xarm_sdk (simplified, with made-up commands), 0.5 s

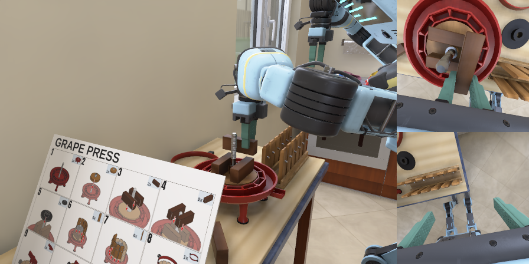R 412 -130 1175, 0 0 -100, 0 -100 0, 110. L 468 307 985, 0 0 -100, 0 -100 0, 25. Base. Camera 149 1008 1264, 55 -78 -31, -82 -57 -1
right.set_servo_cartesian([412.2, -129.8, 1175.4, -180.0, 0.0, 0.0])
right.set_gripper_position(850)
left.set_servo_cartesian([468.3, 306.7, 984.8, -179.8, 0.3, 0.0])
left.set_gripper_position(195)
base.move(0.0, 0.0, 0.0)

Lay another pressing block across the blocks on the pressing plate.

right.set_servo_cartesian([412.1, -130.1, 1175.3, -180.0, 0.0, 0.0])
left.set_servo_cartesian([469.8, 309.6, 979.8, -179.9, 0.1, 0.2])
left.set_gripper_position(4)
base.move(-0.1, 0.1, 0.0)
